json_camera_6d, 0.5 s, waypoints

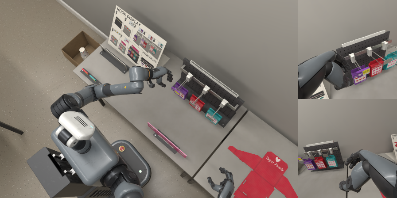R 320 363 1219, -31 -38 87, 85 -52 7, 53, tips 16 12 124, 27 82 125, 6 82 125, -13 40 66. L 97 -92 1399, 39 51 77, -67 73 -14, 25, tips 17 -26 124, 25 -67 125, 6 -68 124, -13 -40 66. Base. Camera 1584, -5 -34 -94
{"right": {"position": [0.320, 0.363, 1.219], "rotation": [-0.429, -0.760, -0.488, 0.849, -0.524, 0.068], "gripper": 0.053, "thumb": [0.016, 0.012, 0.124], "index": [0.027, 0.082, 0.125], "middle": [0.006, 0.082, 0.125], "ring": [-0.013, 0.040, 0.066]}, "left": {"position": [0.097, -0.092, 1.399], "rotation": [0.632, 0.461, -0.623, -0.672, 0.727, -0.143], "gripper": 0.025, "thumb": [0.017, -0.026, 0.124], "index": [0.025, -0.067, 0.125], "middle": [0.006, -0.068, 0.124], "ring": [-0.013, -0.040, 0.066]}, "base": [0.000, 0.000, 0.000]}

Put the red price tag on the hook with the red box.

{"right": {"position": [0.320, 0.362, 1.219], "rotation": [-0.430, -0.760, -0.487, 0.849, -0.524, 0.068], "gripper": 0.054, "thumb": [0.016, 0.012, 0.124], "index": [0.026, 0.082, 0.124], "middle": [0.006, 0.082, 0.125], "ring": [-0.013, 0.040, 0.067]}, "left": {"position": [-0.057, -0.164, 1.494], "rotation": [0.695, 0.422, -0.582, -0.668, 0.677, -0.308], "gripper": 0.025, "thumb": [0.017, -0.026, 0.124], "index": [0.025, -0.067, 0.125], "middle": [0.006, -0.067, 0.124], "ring": [-0.013, -0.040, 0.066]}, "base": [0.000, 0.000, 0.000]}
